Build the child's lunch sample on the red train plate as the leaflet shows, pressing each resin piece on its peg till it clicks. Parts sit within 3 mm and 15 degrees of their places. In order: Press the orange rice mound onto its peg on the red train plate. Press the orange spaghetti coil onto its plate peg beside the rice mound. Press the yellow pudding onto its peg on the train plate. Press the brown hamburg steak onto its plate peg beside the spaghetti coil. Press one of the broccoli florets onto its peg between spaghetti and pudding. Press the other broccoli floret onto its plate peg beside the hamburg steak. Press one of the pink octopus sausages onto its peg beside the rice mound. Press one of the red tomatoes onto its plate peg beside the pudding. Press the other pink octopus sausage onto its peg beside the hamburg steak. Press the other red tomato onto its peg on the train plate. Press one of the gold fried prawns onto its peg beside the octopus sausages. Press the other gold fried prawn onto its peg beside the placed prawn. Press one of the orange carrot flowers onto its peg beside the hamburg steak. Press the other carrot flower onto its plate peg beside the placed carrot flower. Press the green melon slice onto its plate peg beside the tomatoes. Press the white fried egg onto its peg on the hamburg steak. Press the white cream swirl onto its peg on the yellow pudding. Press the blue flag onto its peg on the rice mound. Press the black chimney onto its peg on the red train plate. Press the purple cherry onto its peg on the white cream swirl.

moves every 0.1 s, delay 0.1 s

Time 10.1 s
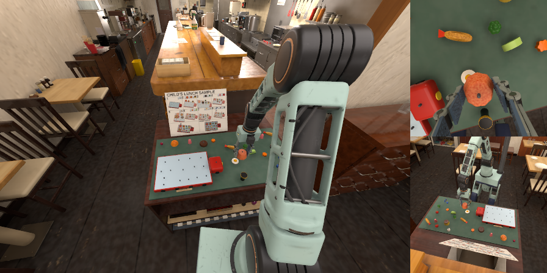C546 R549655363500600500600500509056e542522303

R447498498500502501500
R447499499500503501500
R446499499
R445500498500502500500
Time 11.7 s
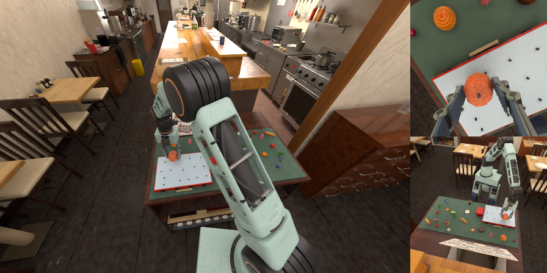C546 R454655360501600499600499495056e497533303

R471507499501501501500
R484507499
R493504500
hold
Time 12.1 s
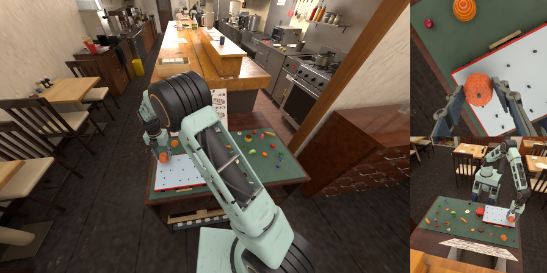C546 R443658359500600500600500493056e490539303

hold
hold
hold
R501506500
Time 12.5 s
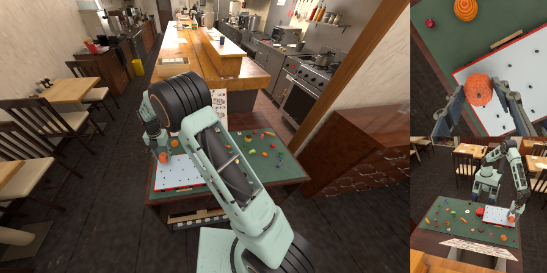C546 R443658360500600500600500493056e490539303

R501512500
R501513500
R500509500
R500508499
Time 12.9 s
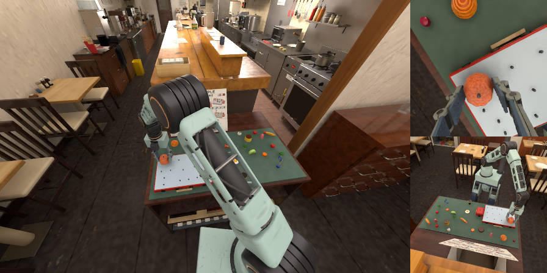C546 R443663360500600500600500493056e489541304

R500508499
R500508500
R500508500
R500509500
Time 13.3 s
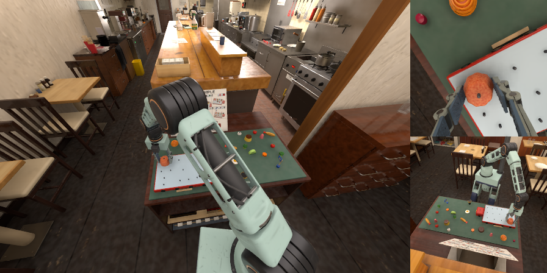C546 R443666359500600500600500493056e488543305

R500513500
R500514500
hold
R501510500
R501505500
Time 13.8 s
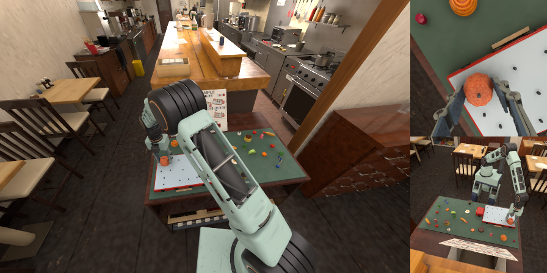C546 R442666360500600501600500493056e487544306

R501501500
R501498500
R501497500
hold
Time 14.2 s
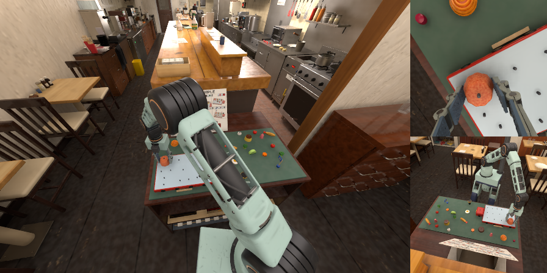C546 R443666359500600501600500493056e488543305

hold
R500497500500500500510
R501497500500500500509
hold
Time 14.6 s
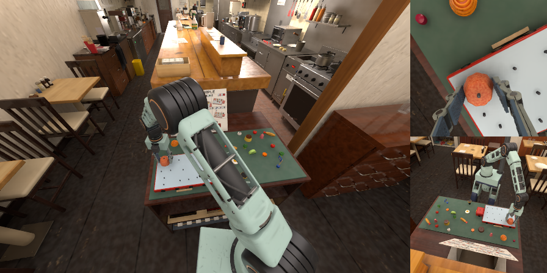C546 R443665359500600501600500493062e488543305

R500500500
R499497500
R499490500
R500480500
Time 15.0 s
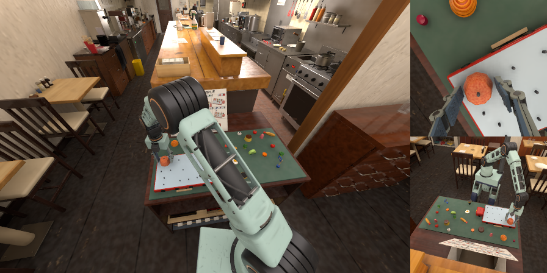C546 R443664359500600500600500493065e488542305

R500471500
R501470507499501500504
R503476518
R505484532
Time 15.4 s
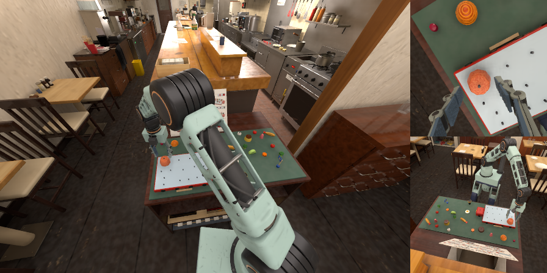C546 R443652362500600500600500492069e491538303

R507490542500501500500
R508497549
R508501551500502500500
R507508547
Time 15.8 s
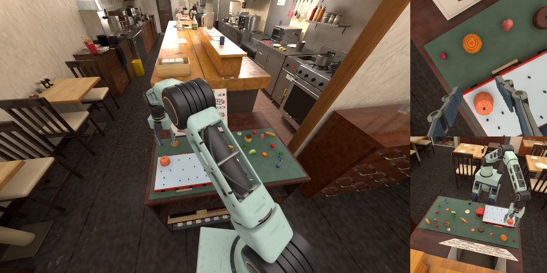C546 R446649381500600500600500491069e492545311

R506515543501501500500
R505523534501501500500
R504529524
R501528513
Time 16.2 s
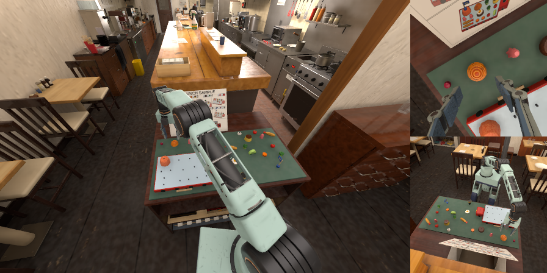C546 R449656397500600499599500489069e492564323

R500520506
R500511502
R500504500501501500500
hold
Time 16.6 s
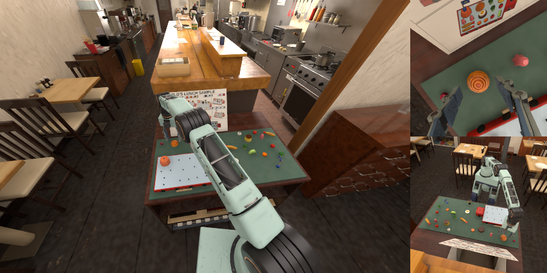C546 R450664400500600500599500489069e492573326

hold
hold
R499509501
R499517501
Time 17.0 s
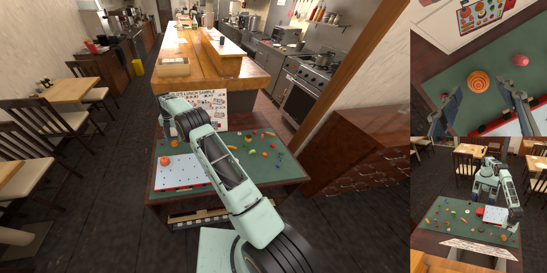C546 R449664400500600500599500488069e492572326

R500518500
R500513500
R500508501
R500505501
